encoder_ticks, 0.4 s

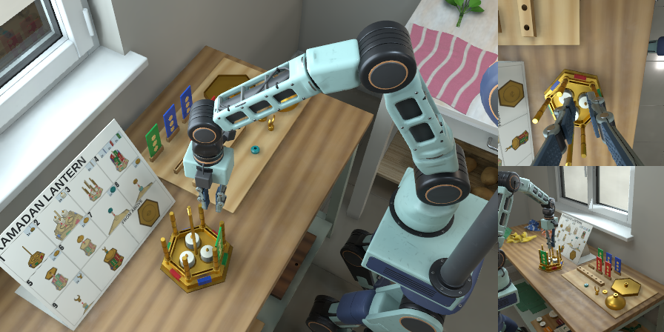R joints -25 25 4 100 0 55 -77, 462 231 196, -1 2 -100, -96 -27 0, 21. Torso joints 343. Base. Camera 70 757 1242, 29 -51 -81, -87 -50 1
1767,2335,2089,3186,2043,2671,1166,21,343,0,0,2048

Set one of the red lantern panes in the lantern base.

1869,2396,2061,3098,2052,2699,1091,24,343,0,0,2048
